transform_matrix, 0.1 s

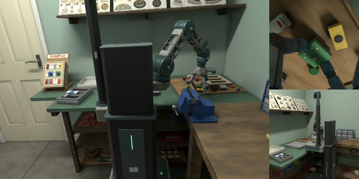R 391 -468 50, 14 3 -99, -21 98 0, 38, tips 0 -28 156, 112 0 148, 0 29 156, -112 0 148. Base. Camera -894 -99 539, 92 10 -37, 8 -100 -6
matrix: -0.967 -0.213 0.139 0.391 -0.211 0.977 0.029 -0.468 -0.142 -0.002 -0.990 0.050; gripper: 0.038; thumb: 0.000 -0.028 0.156; index: 0.112 0.000 0.148; middle: 0.000 0.029 0.156; ring: -0.112 0.000 0.148
base: 0.000 0.000 0.000

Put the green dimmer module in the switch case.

matrix: -0.967 -0.213 0.139 0.392 -0.211 0.977 0.030 -0.466 -0.142 -0.001 -0.990 0.078; gripper: 0.024; thumb: 0.000 -0.003 0.143; index: 0.105 0.000 0.153; middle: 0.000 -0.009 0.133; ring: -0.105 0.000 0.153
